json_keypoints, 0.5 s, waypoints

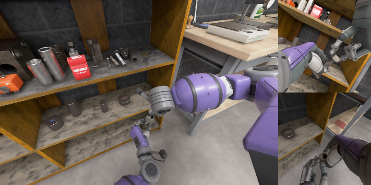R 446 -289 633, 21 27 -94, 21 -95 -23, 16, tips 15 24 124, 16 66 125, 7 44 63, -10 42 56. L 460 -267 585, 48 -81 -33, -86 -37 -35, 13, tips 14 -26 125, 24 -54 125, 4 -54 125, -11 -44 55. Head -36 42. Camera 215 -49 1084, 60 -44 -67, -59 -81 0
{"right": {"points": [421.2, -321.9, 745.5, 442.3, -272.0, 636.9, 449.9, -306.6, 628.6], "thumb": [15.2, 23.8, 124.1], "index": [15.5, 66.3, 125.2], "middle": [6.7, 44.1, 63.2], "ring": [-10.2, 42.3, 56.2]}, "left": {"points": [402.2, -169.1, 625.0, 445.5, -272.8, 579.7, 474.0, -260.6, 591.2], "thumb": [14.4, -25.9, 124.6], "index": [23.7, -54.0, 125.4], "middle": [4.4, -53.8, 125.3], "ring": [-10.7, -43.6, 55.3]}, "head": [-0.632, 0.735]}

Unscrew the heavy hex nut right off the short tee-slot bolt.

{"right": {"points": [420.4, -321.9, 745.7, 441.3, -270.6, 637.5, 449.2, -307.1, 628.5], "thumb": [15.3, 22.6, 124.1], "index": [15.5, 67.4, 125.2], "middle": [6.6, 43.6, 63.2], "ring": [-10.2, 41.8, 56.1]}, "left": {"points": [402.6, -169.0, 625.1, 451.4, -270.2, 581.9, 468.9, -262.8, 589.0], "thumb": [20.5, -55.0, 114.6], "index": [20.7, -39.6, 119.3], "middle": [5.7, -42.2, 119.6], "ring": [-10.8, -43.7, 55.3]}}
